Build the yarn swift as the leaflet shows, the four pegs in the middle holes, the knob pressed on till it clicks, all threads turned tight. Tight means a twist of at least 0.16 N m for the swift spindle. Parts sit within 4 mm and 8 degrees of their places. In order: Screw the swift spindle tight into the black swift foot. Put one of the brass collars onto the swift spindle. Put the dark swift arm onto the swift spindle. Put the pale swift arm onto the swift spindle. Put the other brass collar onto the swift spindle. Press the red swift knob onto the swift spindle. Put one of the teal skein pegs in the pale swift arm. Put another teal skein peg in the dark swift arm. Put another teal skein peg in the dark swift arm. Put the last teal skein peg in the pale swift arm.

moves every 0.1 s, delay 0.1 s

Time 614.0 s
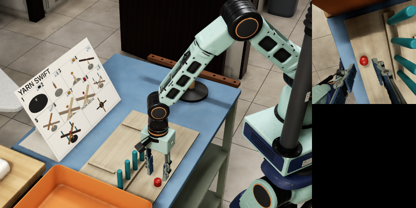C538 R502783514500600500411500545046e557644519

hold
hold
R500509500
R500517500
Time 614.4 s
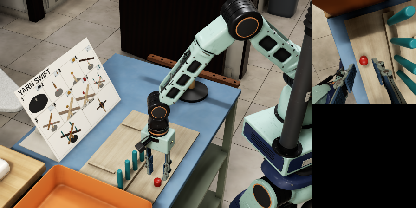C538 R502783514499600500411500545045e557644519

R499518500
R499514500
R500507500
hold
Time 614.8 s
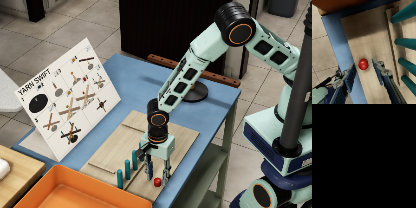C538 R502790514500600500411500545046e553648519

hold
R500500499500500500460
R500500499500500500460
R500500500500500500460
R500500500500500500463
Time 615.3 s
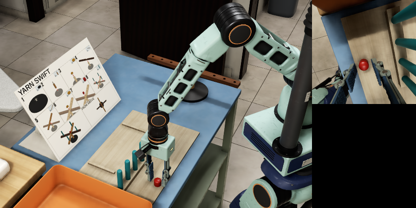C538 R502790514500600500411500545037e553648519

hold
R500500500
hold
hold
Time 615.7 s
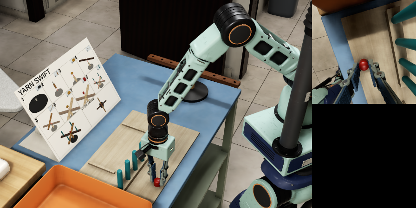C538 R502790514500600500411500545024e553648519

R500498500
R500489501
R501479505
R506473519
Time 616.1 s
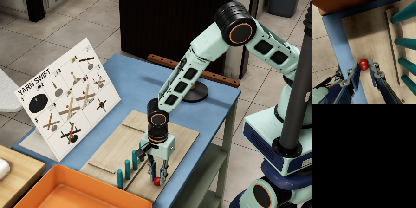C538 R502788514500600500411500545023e554647519

R510471535
R513475547
R515482553
R515486556
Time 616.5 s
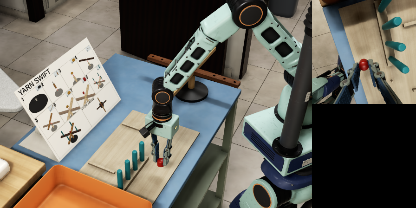C538 R507776531499600500411499545023e563636531

R515486557
R516486557
R516486557
R515486557
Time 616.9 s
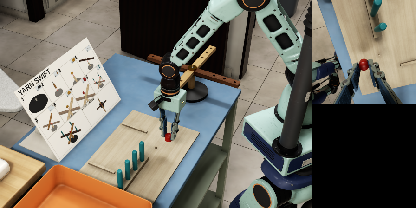C538 R513770553499600500411500545023e567632540

R515486557
R516486557
R516486556
R515487556
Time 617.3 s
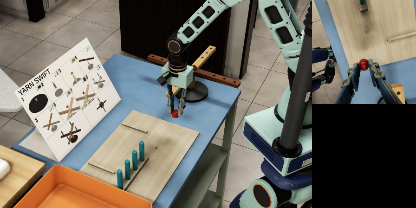C538 R521763581500600500411500545023e574628553

R514486557500500500500
R515486557
R515486557
R515487557
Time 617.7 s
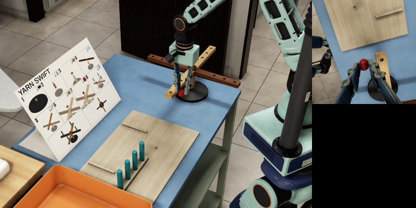C538 R527758603500600499411500545023e576629561

R515487557
R515486558
R515487556
R515492554
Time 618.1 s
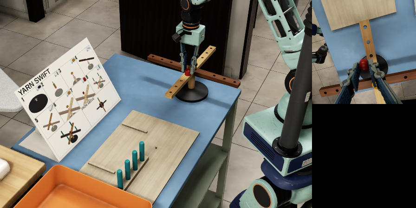C538 R533751629500600499411500545023e577631571

R513499548
R508508531
R503514513
R501510503
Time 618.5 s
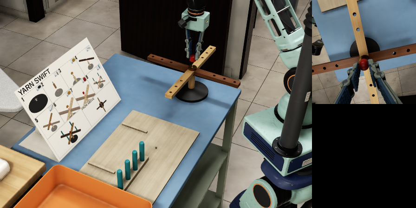C538 R539752649500600499411500545023e576638583

R500503500
hold
hold
R500505499
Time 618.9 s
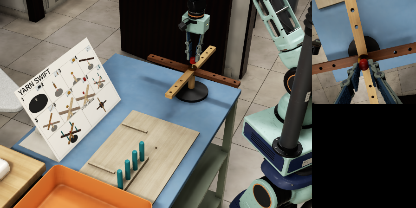C538 R539753649500600500411500545023e575638583

R500509499
R499510500
R499510500
R500510500
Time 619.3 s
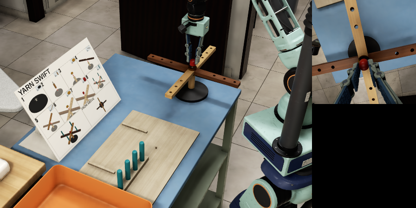C538 R539757649500600500411500545023e574640584

R500510500
R500509500
R500512500
R500513500
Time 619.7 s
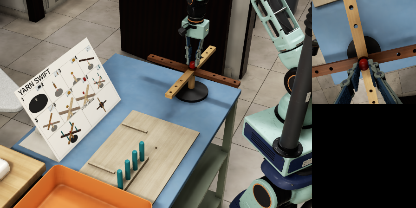C538 R539759649500600500411500545023e574640585

hold
hold
R500508499
R500504499
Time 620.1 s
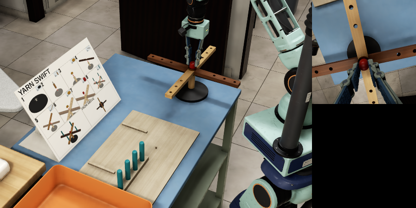C538 R539759649500600500411500545023e574640585

R500500500
R500497500
R500496500
hold
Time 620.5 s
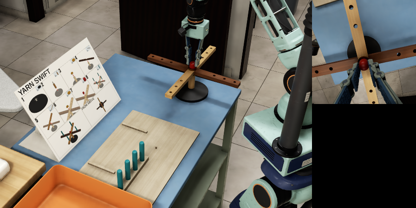C538 R539759649500600500411500545023e574640585

hold
R500496500500500500512
hold
hold
R500501499
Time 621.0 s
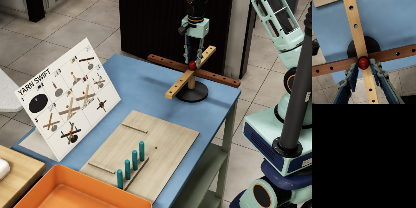C538 R539757649500600500411500545036e574640584

hold
hold
R500495500
R500484499
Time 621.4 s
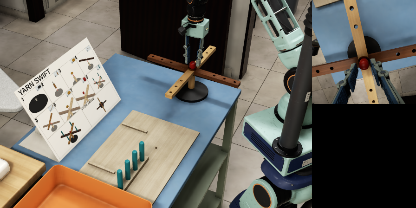C538 R539757649500600500411500545036e574640584

R495477489
R486478471
R479486455
R476497447
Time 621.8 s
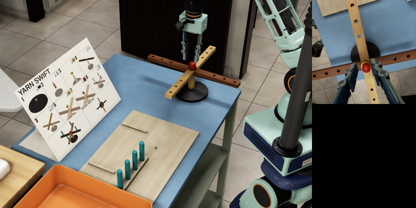C538 R533748638500600500411500545036e576633575

R475504444
R474506445
R474506444
R475507444
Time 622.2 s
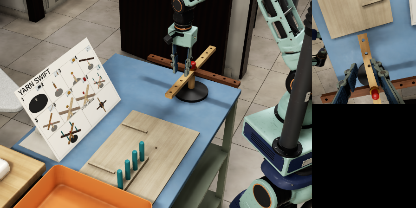C538 R522750613500600501411500545036e575630564

R474507443
R474506444
R474506444
R474506445
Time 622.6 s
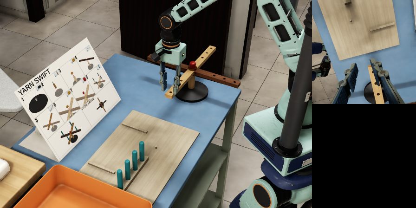C538 R512753591500600500411500545036e572630556

R474507445
R474507444
R474507443
R474506444
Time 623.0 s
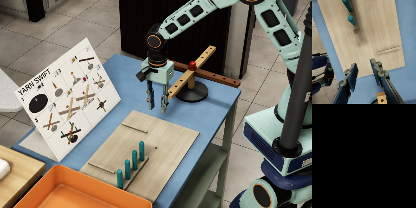C538 R499756563500600500411500545036e566632544

R475508447
R476512450
R482515462
R490517477
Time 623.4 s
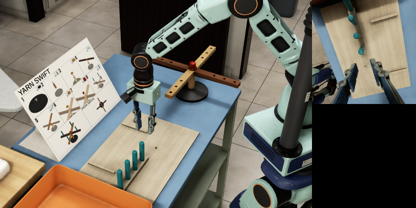C538 R489761542500600500411500545036e559638535

R496514492
R499507498
hold
hold
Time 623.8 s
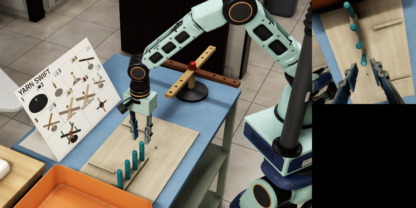C538 R488765539500600500411500545036e557640534

hold
hold
R501508501
R501518501
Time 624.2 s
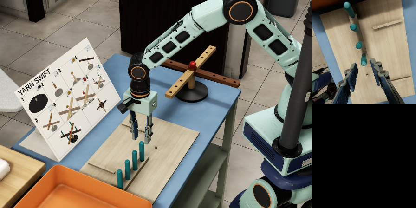C538 R488765539500600500411500545036e557640535

R501530501
R500537500
R500536500
R500532500
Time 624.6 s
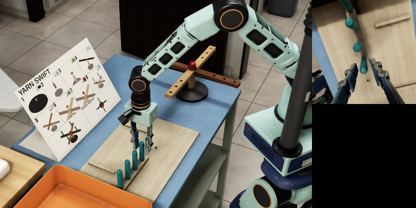C538 R489779540500600500411500545036e551646535

R500523500
R500514500
R500507501
hold
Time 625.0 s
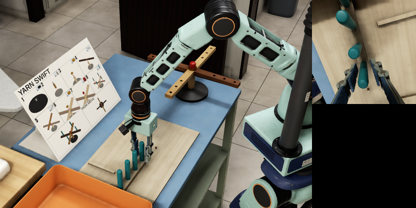C538 R488788540500600500411500545036e546652535

hold
hold
R500500499500500500464
hold
R500500500
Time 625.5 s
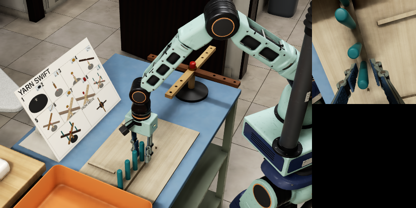C538 R488788540500600500411500545034e546652535

hold
hold
hold
hold
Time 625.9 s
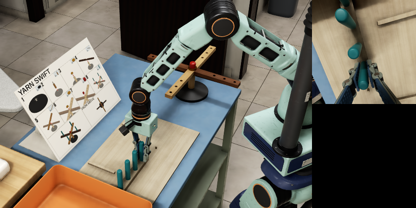C538 R488788540500600500411500545017e546652535

hold
R500494500
R500483500
R502469503
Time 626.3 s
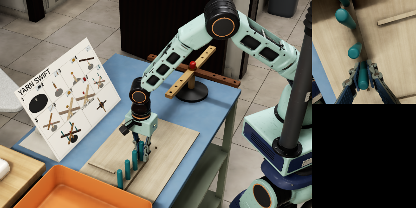C538 R488787540500600500411500545016e547651535

R503455508
R509453519
R518463535
R523474547500500499500
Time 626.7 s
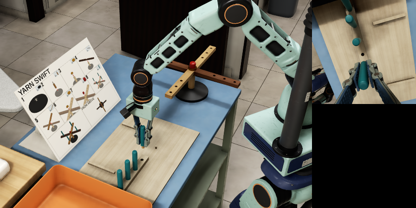C538 R491768546499600500411499545016e558638539

R525482554
R526488553
R526490553
R527489554
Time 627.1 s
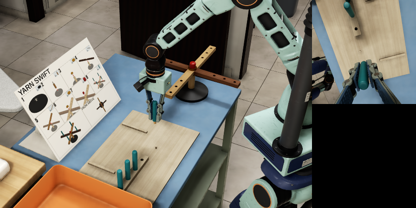C538 R503761569499600500411500545016e566632549

R526488554
R526489554
R526489555
R526489555
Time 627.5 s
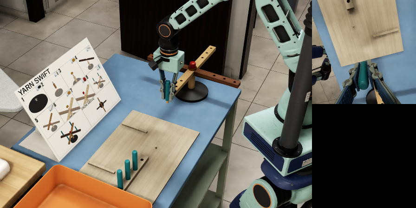C538 R515756594500600500411500545016e573630558

R526488554
R526488554
R526488555
R526489554500500500500
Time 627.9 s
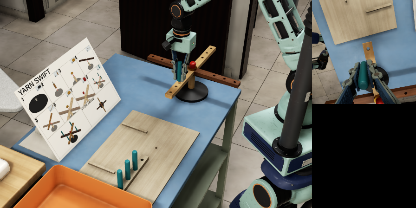C538 R526750618500600500411500545016e577630568

R526489555
R526489556
R526489555
R526489555
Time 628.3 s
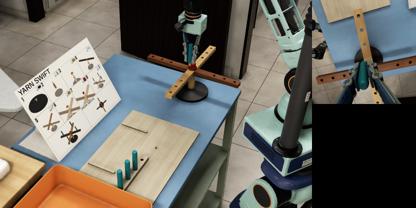C538 R536746639500600499411500545016e579633576

R526489555
R526491555
R526495555
R524507550
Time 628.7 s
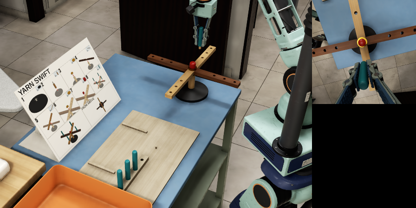C538 R549741666500600499411501545016e581642593

R519525539
R512533525
R504529510
R500518501
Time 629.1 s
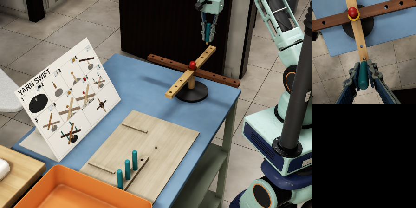C538 R557751681500600499411501545016e581651603

R499508499
hold
hold
hold
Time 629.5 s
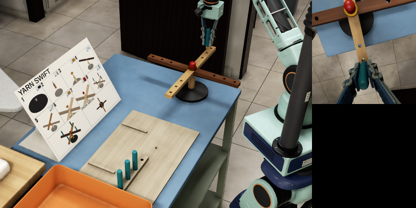C538 R557754681500600500411500545016e581652603

R501507498
R502514498
R501516499
R500513500
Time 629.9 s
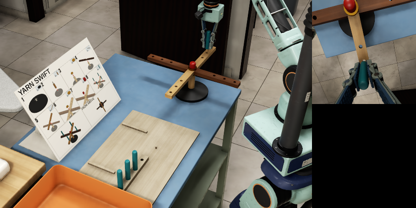C538 R557758681500600500411500545016e581652604

R500512500
R500511500
R500507499
hold
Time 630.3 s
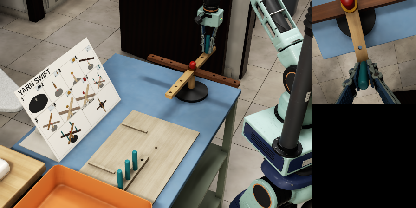C538 R557763681500600500411500545016e580654605

hold
R500500500500500500517
hold
R500500500
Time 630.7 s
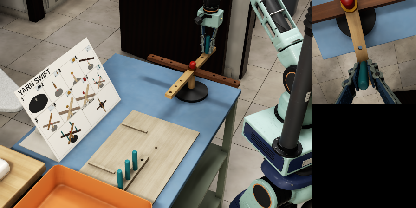C538 R557763681500600500411500545029e580655605

hold
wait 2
R500498500
R500489500
R500477500
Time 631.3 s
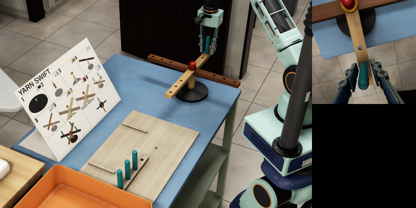C538 R557763681500600500411500545033e580654605

R500461500
R499450499
R493450487
R487460473
